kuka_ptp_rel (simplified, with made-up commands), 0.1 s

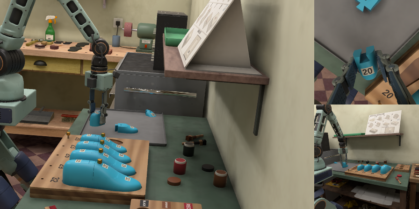R joints 22 16 26 130 -11 36 -45, 385 16 85, 0 1 -100, 84 -54 0, 42. Torso joints 291. Base. Camera 593 -1533 573, 2 97 -26, 100 0 8

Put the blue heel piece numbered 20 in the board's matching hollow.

PTP_REL {A1 0.76, A2 -0.03, A3 -1.86, A4 -0.29, A5 0.92, A6 -0.01, A7 3.39}
GRIP(31.9)
